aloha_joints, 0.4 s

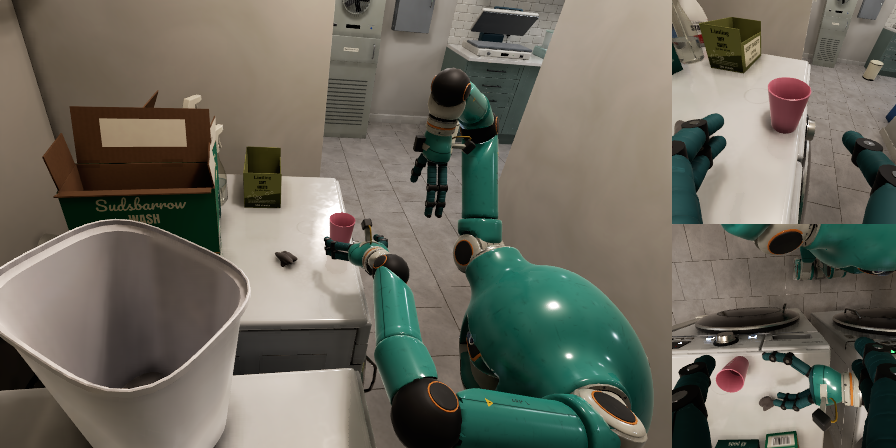R joints 40 144 35 98 -23 114 137, 262 -242 260, 0 0 -100, 0 100 0, 126, tips 0 -75 146, 12 74 147, -12 74 147. L joints 131 36 -78 108 -116 25 -40, 399 -270 99, 12 -92 -38, -99 -15 5, 111, tips 0 65 145, 12 -64 147, -12 -64 147. Torso joints 383. Camera 601 517 702, -16 -81 -57, -99 12 10
[2.287, 0.623, -1.369, 1.886, -2.020, 0.432, -0.702, 0.88, 0.000, 0.065, 0.145, 0.012, -0.064, 0.147, -0.012, -0.064, 0.147, 0.702, 2.518, 0.614, 1.709, -0.406, 1.984, 2.394, 1.00, 0.000, -0.075, 0.146, 0.012, 0.074, 0.147, -0.012, 0.074, 0.147, 0.383]

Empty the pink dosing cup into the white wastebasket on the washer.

[2.239, 0.557, -1.366, 1.831, -2.103, 0.378, -0.737, 0.88, 0.000, 0.064, 0.146, 0.012, -0.063, 0.147, -0.012, -0.063, 0.147, 0.702, 2.518, 0.614, 1.709, -0.406, 1.984, 2.394, 1.00, 0.000, -0.075, 0.146, 0.012, 0.074, 0.147, -0.012, 0.074, 0.147, 0.383]
